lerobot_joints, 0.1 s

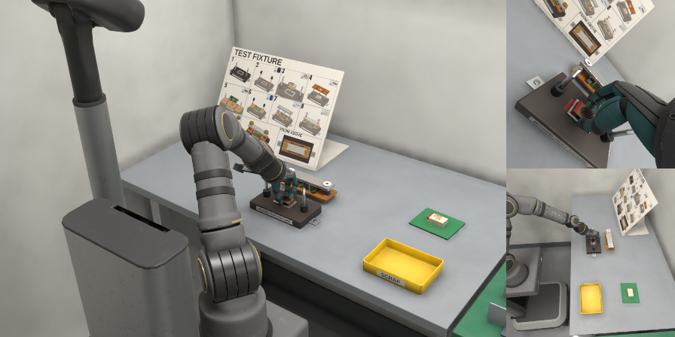R joints -57 31 -31 108 -27 13 60, 515 209 41, 4 0 -100, 100 -2 4, 21, tips 13 22 104, 20 56 105, 5 56 105. Torso joints 463. Base. Camera -611 -636 952, 66 56 -50, 62 -78 -5
{"j1.pos": -56.9, "j2.pos": 31.3, "j3.pos": -31.3, "j4.pos": 107.5, "j5.pos": -27.3, "j6.pos": 13.1, "j7.pos": 60.4, "grip.pos": 26, "thumb_x.pos": 12.8, "thumb_y.pos": 22.3, "thumb_z.pos": 104.0, "index_x.pos": 20.5, "index_y.pos": 55.7, "index_z.pos": 105.3, "middle_x.pos": 4.9, "middle_y.pos": 55.9, "middle_z.pos": 104.7, "t1.pos": 462.6, "forward.pos": 0.0, "left.pos": 0.0, "turn_left.pos": 0.0}

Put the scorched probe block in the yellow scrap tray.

{"j1.pos": -56.5, "j2.pos": 29.3, "j3.pos": -30.8, "j4.pos": 107.6, "j5.pos": -27.3, "j6.pos": 14.7, "j7.pos": 59.3, "grip.pos": 7, "thumb_x.pos": 14.0, "thumb_y.pos": 38.6, "thumb_z.pos": 99.2, "index_x.pos": 19.2, "index_y.pos": 45.3, "index_z.pos": 102.4, "middle_x.pos": 4.6, "middle_y.pos": 47.6, "middle_z.pos": 101.7, "t1.pos": 462.7, "forward.pos": 0.0, "left.pos": 0.0, "turn_left.pos": 0.0}
